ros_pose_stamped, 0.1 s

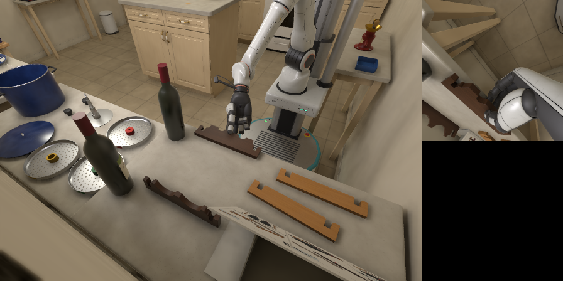R 659 -88 10, 93 36 0, 0 0 -100, 11, tips 22 53 175, 33 85 177, 9 85 177, -14 57 85, -30 57 77. Base. Camera 1209 180 595, -58 -38 -72, -52 85 -3
pose: {position: {x: 0.6587, y: -0.0878, z: 0.0099}, orientation: {x: -0.581, y: 0.401, z: -0.402, w: 0.583}}
gripper: {position: 0.0109}
thumb: {thumb_x: 0.0217, thumb_y: 0.0525, thumb_z: 0.1751}
index: {index_x: 0.0335, index_y: 0.0846, index_z: 0.1771}
middle: {middle_x: 0.0089, middle_y: 0.0848, middle_z: 0.1769}
ring: {ring_x: -0.0136, ring_y: 0.0573, ring_z: 0.0853}
little: {little_x: -0.0300, little_y: 0.0574, little_z: 0.0770}
base: {forward: 0.0000, left: 0.0000, turn_left: 0.000}

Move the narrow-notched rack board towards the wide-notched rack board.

pose: {position: {x: 0.6604, y: -0.0880, z: 0.0173}, orientation: {x: -0.580, y: 0.399, z: -0.403, w: 0.585}}
gripper: {position: 0.0000}
thumb: {thumb_x: 0.0237, thumb_y: 0.0745, thumb_z: 0.1672}
index: {index_x: 0.0314, index_y: 0.0726, index_z: 0.1731}
middle: {middle_x: 0.0080, middle_y: 0.0738, middle_z: 0.1719}
ring: {ring_x: -0.0146, ring_y: 0.0583, ring_z: 0.0813}
little: {little_x: -0.0298, little_y: 0.0580, little_z: 0.0748}
base: {forward: -0.0001, left: 0.0000, turn_left: 0.000}
